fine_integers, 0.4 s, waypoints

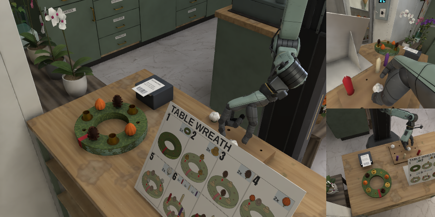R 517 114 89, 42 19 -89, 42 -91 0, 33, tips 19 20 149, 19 92 150, 8 52 90, -13 48 80. Camera 1199 553 810, -51 -60 -61, -75 66 -1
51662,11350,8851,-28938,-6295,-7010,3262,1942,2019,14918,1923,9160,14952,808,5224,8950,-1346,4828,7969

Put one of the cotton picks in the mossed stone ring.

51632,11324,5541,-28919,-6297,-7041,3297,1907,1965,14918,1914,9146,14948,807,5231,8969,-1343,4826,7907
